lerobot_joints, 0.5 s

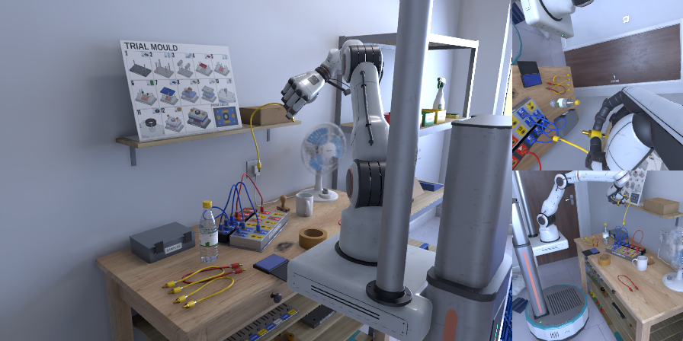R joints 50 31 62 -73 -144 73, 565 -299 479, 62 24 -75, -33 94 3, 2, tips 25 47 155, 31 77 156, 9 64 89, -14 62 79, -32 60 72. Torso joints 554. Base. Camera -325 842 641, 66 -71 -25, -74 -68 0
{"j1.pos": 49.8, "j2.pos": 31.0, "j3.pos": 61.7, "j4.pos": -72.8, "j5.pos": -144.3, "j6.pos": 72.9, "grip.pos": 1, "thumb_x.pos": 24.8, "thumb_y.pos": 47.1, "thumb_z.pos": 155.2, "index_x.pos": 30.7, "index_y.pos": 76.8, "index_z.pos": 156.1, "middle_x.pos": 9.4, "middle_y.pos": 64.0, "middle_z.pos": 89.0, "ring_x.pos": -14.3, "ring_y.pos": 61.5, "ring_z.pos": 78.6, "little_x.pos": -31.6, "little_y.pos": 59.6, "little_z.pos": 71.8, "t1.pos": 554.3, "forward.pos": 0.0, "left.pos": 0.0, "turn_left.pos": 0.0}

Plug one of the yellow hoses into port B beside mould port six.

{"j1.pos": 49.8, "j2.pos": 31.3, "j3.pos": 61.4, "j4.pos": -72.9, "j5.pos": -144.1, "j6.pos": 72.9, "grip.pos": 0, "thumb_x.pos": 29.8, "thumb_y.pos": 62.1, "thumb_z.pos": 148.2, "index_x.pos": 29.3, "index_y.pos": 62.0, "index_z.pos": 146.8, "middle_x.pos": 9.4, "middle_y.pos": 64.0, "middle_z.pos": 88.7, "ring_x.pos": -14.4, "ring_y.pos": 61.7, "ring_z.pos": 78.1, "little_x.pos": -30.9, "little_y.pos": 59.9, "little_z.pos": 71.8, "t1.pos": 554.3, "forward.pos": -0.2, "left.pos": 0.0, "turn_left.pos": 0.0}
